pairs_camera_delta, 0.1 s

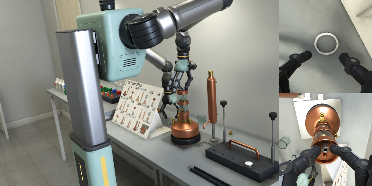R 226 -29 1486, 5 97 25, -83 18 -53, 13, tips 0 -16 144, 23 82 144, 0 15 146, -23 85 142. L 198 144 1825, 11 96 25, -99 8 15, 47, tips 0 33 145, 23 -101 130, 0 -31 147, -23 -103 129. Base. Camera 674, -11 -96 -26

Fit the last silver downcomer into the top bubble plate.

R: position x=-5 y=-16 z=-3 grip=+14 thumb thumb_x=+0 thumb_y=-7 thumb_z=+0 index index_x=+0 index_y=+12 index_z=-8 middle middle_x=+0 middle_y=+7 middle_z=+0 ring ring_x=+0 ring_y=+13 ring_z=-9 | L: position x=+0 y=+0 z=+0 rotation rx=+0.0 ry=+0.0 rz=+0.0 grip=+1 thumb thumb_x=+0 thumb_y=+0 thumb_z=+0 index index_x=+0 index_y=-2 index_z=-1 middle middle_x=+0 middle_y=+0 middle_z=+0 ring ring_x=+0 ring_y=+0 ring_z=+0 | base forward=+0 left=+0 turn_left=+0.0
